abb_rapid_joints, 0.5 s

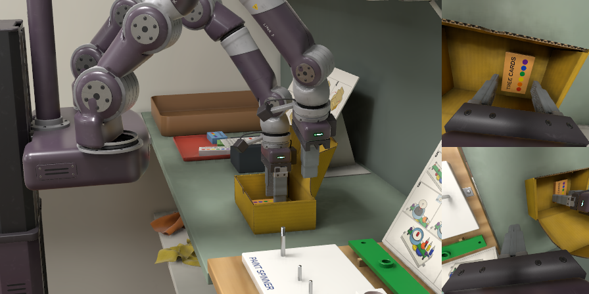R joints 24 38 -10 114 23 42 -40, 441 -292 167, 7 26 -96, 3 96 26, 0. L joints -31 42 30 74 0 34 30, 443 -44 32, 0 1 -100, 4 100 1, 69. Torso joints 786. Base. Camera -5 -1613 584, 19 95 -26, 98 -21 -2
T_ROB_R: MoveAbsJ [23.8,38.3,-9.9,114.1,23.3,42.4,-39.8], vmax, fine, tool0;
T_ROB_R: g_MoveTo 0.0;
T_ROB_L: MoveAbsJ [-31.4,42.0,30.3,74.2,-0.5,33.7,29.6], vmax, fine, tool0;
T_ROB_L: g_MoveTo 68.8;
Set_torso [786.4];
Set_base [0.0,0.0,0.0];

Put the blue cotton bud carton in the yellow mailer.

T_ROB_R: MoveAbsJ [23.7,38.3,-9.9,114.1,23.3,42.4,-39.6], vmax, fine, tool0;
T_ROB_R: g_MoveTo 4.6;
T_ROB_L: MoveAbsJ [-25.2,26.2,32.1,87.0,-0.4,34.8,23.3], vmax, fine, tool0;
Set_base [0.0,-0.1,0.0];
